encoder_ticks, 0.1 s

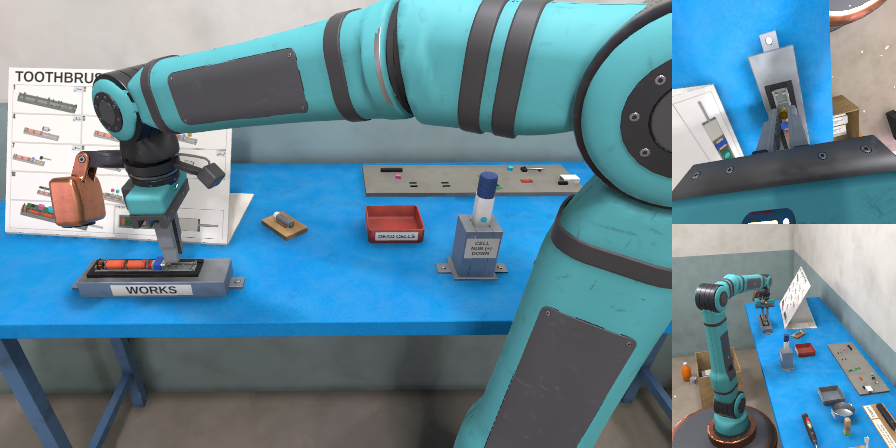R joints -59 -10 114 0 76 -32, 309 419 67, 0 0 -100, -100 -2 0, 12. Camera -250 168 460, 85 1 -53, 1 -100 0
1372,1935,3348,2046,2907,1688,12

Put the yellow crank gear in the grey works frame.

1372,1936,3351,2047,2902,1688,0
